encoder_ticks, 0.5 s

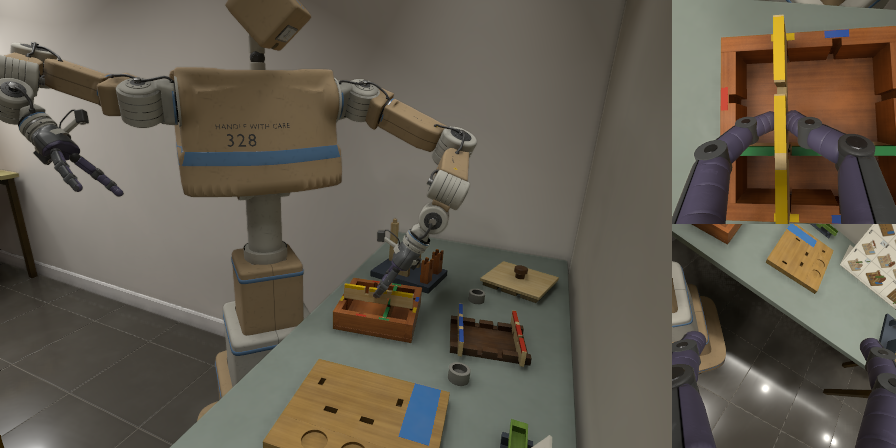R joints 67 131 -66 140 -35 37 137, 228 -369 382, 46 58 -67, 89 -33 32, 126, tips 0 -74 146, 0 74 147. L joints 60 44 -84 87 -69 10 91, 303 220 87, -26 -44 -86, -80 60 -6, 2, tips 0 7 145, 0 -11 146. Torso joints 616. Base. Camera 1152 -219 596, -88 34 -33, 35 94 1
2807,3543,1294,3646,1654,2473,3610,126,0,-74,146,0,74,147,2736,2547,1093,3043,1265,2160,3085,2,0,7,145,0,-11,146,616,0,0,2048

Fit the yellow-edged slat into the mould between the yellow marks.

2807,3543,1294,3646,1654,2473,3610,126,0,-74,146,0,74,147,2730,2540,1090,3036,1270,2150,3083,0,0,-18,130,0,29,118,616,0,0,2048
